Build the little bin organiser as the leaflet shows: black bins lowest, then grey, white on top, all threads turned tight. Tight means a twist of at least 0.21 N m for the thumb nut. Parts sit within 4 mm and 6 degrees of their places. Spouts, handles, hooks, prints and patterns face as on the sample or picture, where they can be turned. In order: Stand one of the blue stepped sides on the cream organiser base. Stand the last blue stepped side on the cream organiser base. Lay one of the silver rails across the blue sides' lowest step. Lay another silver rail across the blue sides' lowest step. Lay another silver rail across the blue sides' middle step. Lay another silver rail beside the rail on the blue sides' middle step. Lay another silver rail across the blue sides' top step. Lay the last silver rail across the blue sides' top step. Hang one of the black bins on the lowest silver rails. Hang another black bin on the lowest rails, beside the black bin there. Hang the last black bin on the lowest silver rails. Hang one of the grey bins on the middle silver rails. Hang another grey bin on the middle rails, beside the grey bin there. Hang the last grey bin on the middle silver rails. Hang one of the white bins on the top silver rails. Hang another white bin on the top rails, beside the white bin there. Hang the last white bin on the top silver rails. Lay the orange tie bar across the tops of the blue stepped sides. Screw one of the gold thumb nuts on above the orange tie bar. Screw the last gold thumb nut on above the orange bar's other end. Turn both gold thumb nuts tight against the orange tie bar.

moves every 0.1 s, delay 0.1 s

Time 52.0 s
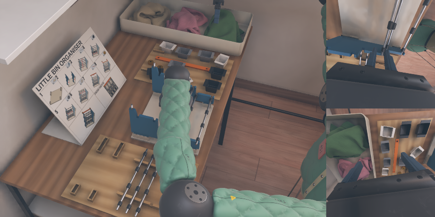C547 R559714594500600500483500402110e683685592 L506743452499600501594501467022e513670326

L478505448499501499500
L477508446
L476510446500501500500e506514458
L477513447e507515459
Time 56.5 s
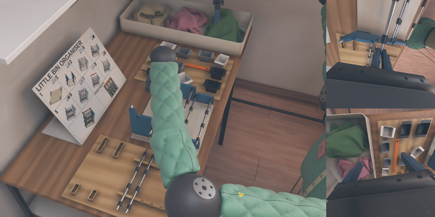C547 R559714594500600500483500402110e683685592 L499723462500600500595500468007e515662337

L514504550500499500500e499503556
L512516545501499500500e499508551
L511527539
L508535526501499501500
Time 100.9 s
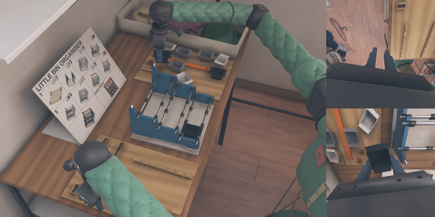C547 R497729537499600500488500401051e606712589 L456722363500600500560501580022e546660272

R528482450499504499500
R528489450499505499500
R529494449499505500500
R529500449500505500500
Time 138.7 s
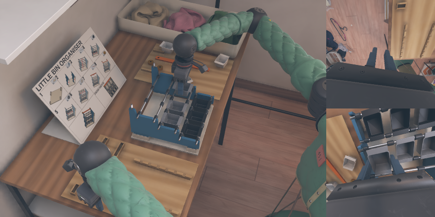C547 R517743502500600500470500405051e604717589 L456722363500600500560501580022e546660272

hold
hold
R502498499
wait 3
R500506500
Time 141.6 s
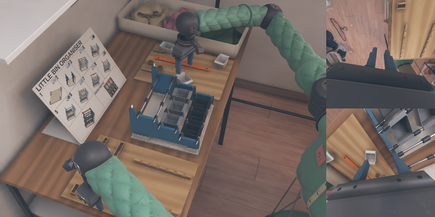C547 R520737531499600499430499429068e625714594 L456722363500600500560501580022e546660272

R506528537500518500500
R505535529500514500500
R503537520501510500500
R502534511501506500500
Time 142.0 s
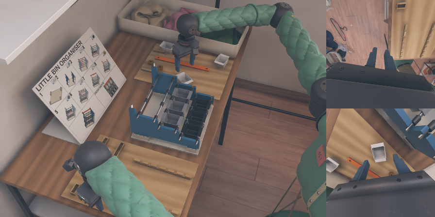C547 R522752544500600500416500445068e636714595 L456722363500600499560501580022e546660272

R501526504
R501519500
R501513499
R502506499
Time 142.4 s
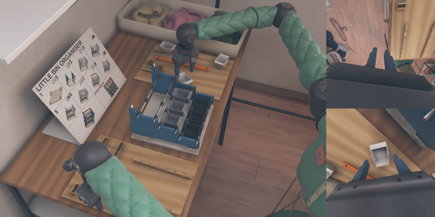C547 R522761545500600500415500447068e638714595 L456722363500600500560501580022e546660272

hold
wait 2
R500498499
hold
R499498499
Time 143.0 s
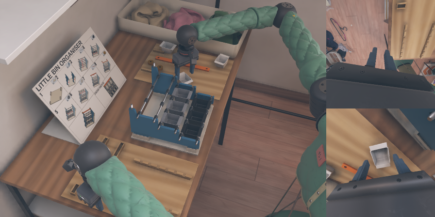C547 R522762545500600500415500447068e638714595 L456722363500600499560501580022e546660272

hold
hold
hold
R501507498500501500500
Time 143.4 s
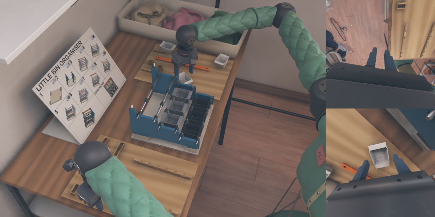C547 R521762545500600500415500447068e637714595 L456722363500600499560501580022e546660272

R502516498
R502519498
R501514499500500500500
R501508499
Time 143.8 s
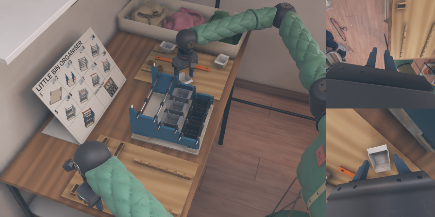C547 R521768544500600500415500448068e637715595 L456722363500600499560501580022e546660272

hold
hold
R501497499500500500480
hold
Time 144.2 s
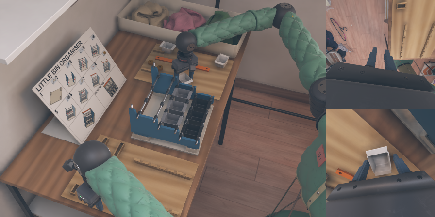C547 R522770544500600500415500448068e637715595 L456722363500600500560501580022e546660272

hold
hold
hold
hold
R501498499500500500496
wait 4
R502498500
hold
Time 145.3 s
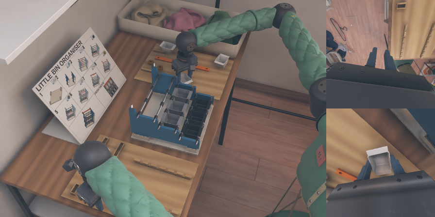C547 R522770544500600500415500448051e637715595 L456722363500600499560501580022e546660272

hold
hold
R501489499
R500477499
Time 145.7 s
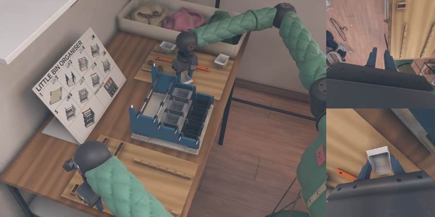C547 R522770545500600500415500448051e638715595 L456722363500600499560501580022e546660272

R500462497
R498452493500498500500
R496447488500497500500
R492447482500495500500
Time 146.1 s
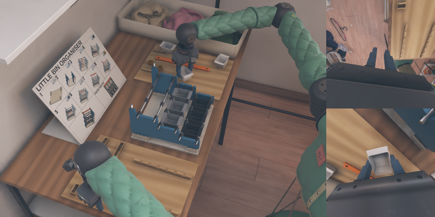C547 R521753543500600500416500446051e634714595 L456722363500600499560501580022e546660272

R489450476500493500500e462499495 Le495502506
R486455470500492500500
R482456462500490500500
R480462456500488500500
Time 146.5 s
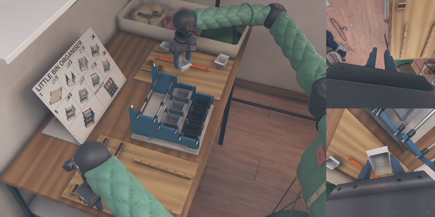C547 R516734533500600499421499438051e618714593 L456722363500600499560501580022e546660272

R480473455500488500500
R479478453500487500500
R478485452500486500500e444497479
R477489450500486500500e446497478
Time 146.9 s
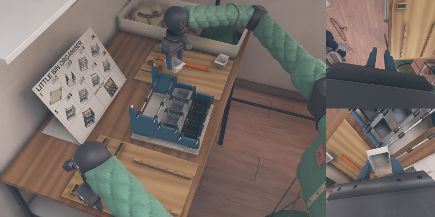C547 R507724514500600500434500425051e597713586 L456722363500600499560501580022e546660272

R476494449500486500500e448493476
R476497449500486500500e453489476
R476502449500486501500e454491474
R477506451500487501500e458490474
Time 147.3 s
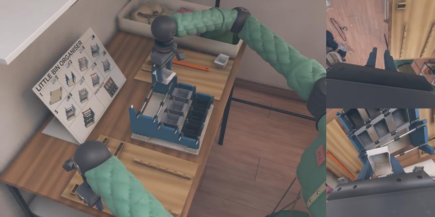C547 R496722493501600500451501413051e577709576 L456722363500600499560501580022e546660272

R479511455500488500500e462492475
R483515461500489500500e468499478
R489517474499493501500e478506484
R494517484499496501500
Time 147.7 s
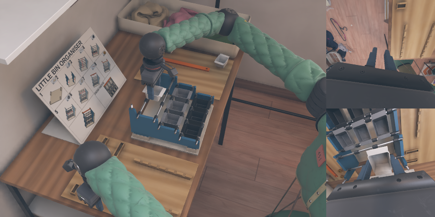C547 R488728476501600500466501406051e566707568 L456722363500600499560501580022e546660272

R498515493500498500500
R500511497
R501506499
hold
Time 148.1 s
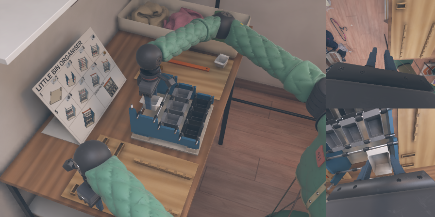C547 R487734473501600500468500405051e565709567 L456722363500600499560501580022e546660272

hold
hold
R499505500
R498513500500500501500
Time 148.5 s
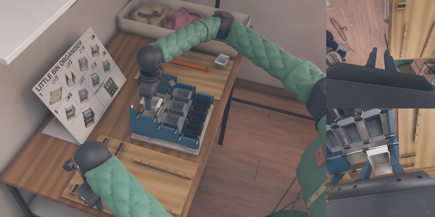C547 R486735473501600500468500405051e565709567 L456722363500600500560501580022e546660272

R498518500
R500517500
R501514499
R501510499500500500511
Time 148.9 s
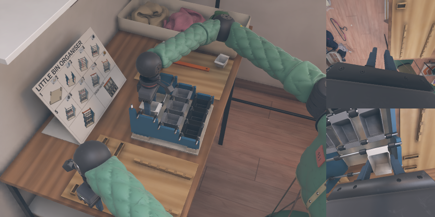C547 R486743474500600500468500405051e565712568 L456722363500600499560501580022e546660272

R501504499
R501500499
hold
hold
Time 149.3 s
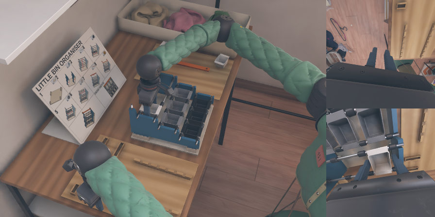C547 R486745473500600500468500405062e565713568 L456722363500600499560501580022e546660272

hold
R501488499
R501476500e495491496
R502463504
R503455511
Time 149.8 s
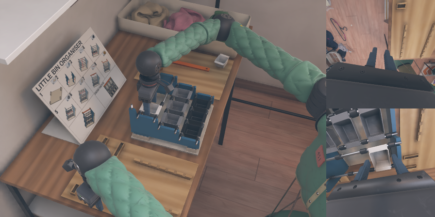C547 R486736474500600500468500405062e565709568 L456722363500600499560501580022e546660272

R505456525500501500500
R507463538
R508474548500502500500e524495516
R509482553e528499518
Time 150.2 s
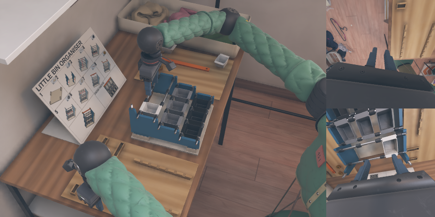C547 R488721489500600500467500406062e573705573 L456722363500600500560501580022e546660272

R509490554500502500500e528503517
R509495554501502500506e528505516
R508500555501502500500e530504516
R509503556
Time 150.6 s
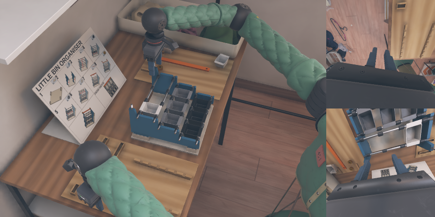C547 R491720512500600500465500406068e588706582 L456722363500600500560501580022e546660272

R509505556500502500500
R509507554
R509509555501502500500
R509511553501502500500
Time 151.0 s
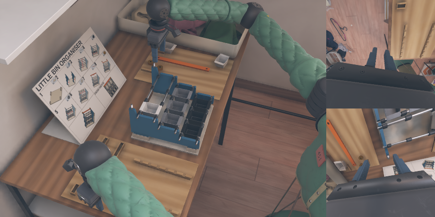C547 R494723536500600499462500407068e602709588 L456722363500600499560501580022e546660272

R508512553
R508513552500502500500
R509515553
R509516553501502501500
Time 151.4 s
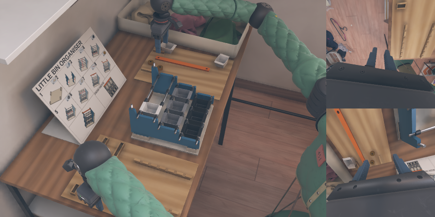C547 R497730559501600499460499408068e613712591 L456722363500600500560501580022e546660272

R509517552501502501500
R508518551
R508520551500502500500
R508522550500502500500
